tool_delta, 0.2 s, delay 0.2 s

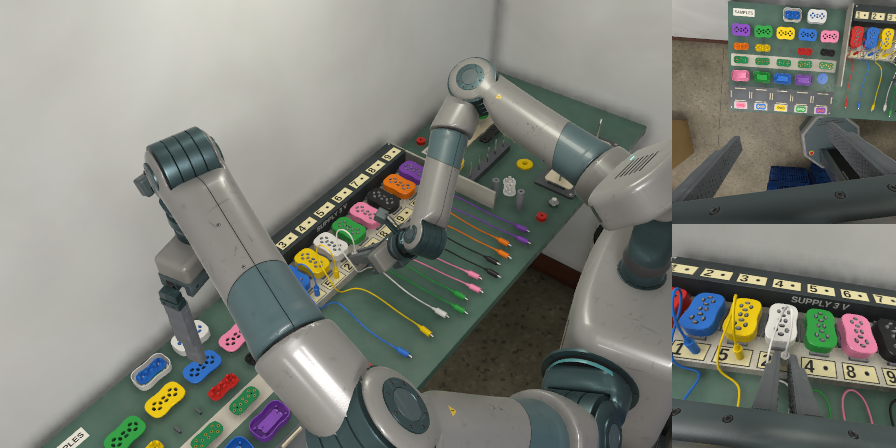R -28 1221 1121, -54 69 48, 66 0 75, 11. L -195 742 587, 0 100 0, 48 0 88, 128. Base. Camera 1264, -5 70 71, 100 7 0

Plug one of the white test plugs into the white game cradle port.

R499501501500497500489 L503500501500500500500 B500500500
